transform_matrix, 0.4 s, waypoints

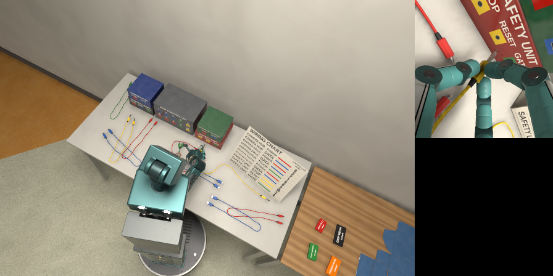R 486 -112 870, 76 -27 -59, -1 -92 40, 10, tips 0 -14 152, 8 5 150, -13 8 153. Base. Camera -265 -141 2449, 47 0 -88, 15 -99 8
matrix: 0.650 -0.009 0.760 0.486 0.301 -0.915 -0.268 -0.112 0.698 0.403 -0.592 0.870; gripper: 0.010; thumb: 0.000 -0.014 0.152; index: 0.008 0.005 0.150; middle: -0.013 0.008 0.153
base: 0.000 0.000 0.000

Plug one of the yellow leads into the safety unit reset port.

matrix: 0.650 -0.008 0.759 0.511 0.302 -0.915 -0.268 -0.121 0.697 0.403 -0.593 0.848; gripper: 0.000; thumb: 0.000 -0.009 0.150; index: 0.007 0.004 0.149; middle: -0.006 0.004 0.149
